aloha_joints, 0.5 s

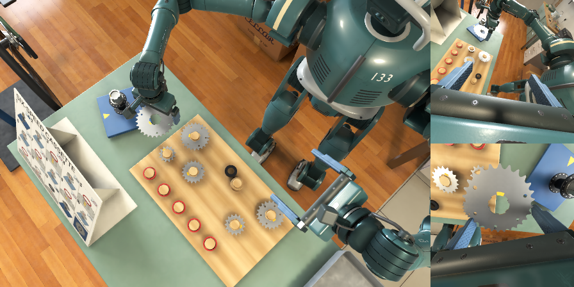R joints 64 70 -58 102 -96 99 20, 431 -387 175, -1 1 -100, 16 -99 -1, 108. L joints 84 28 -45 84 -56 91 -20, 443 33 449, -26 -81 -53, -95 11 30, 110. Torso joints 428. Base. Camera 665 -16 1084, -27 -18 -95, -61 80 2
[1.459, 0.488, -0.784, 1.463, -0.981, 1.582, -0.350, 1.00, 1.115, 1.223, -1.010, 1.780, -1.681, 1.733, 0.343, 0.98, 0.428, 0.000, 0.000, 0.000]

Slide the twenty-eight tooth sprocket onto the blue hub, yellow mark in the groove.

[1.460, 0.488, -0.785, 1.463, -0.981, 1.583, -0.350, 1.00, 1.106, 1.313, -0.979, 1.477, -1.703, 1.704, 0.203, 0.88, 0.428, 0.000, 0.000, 0.000]
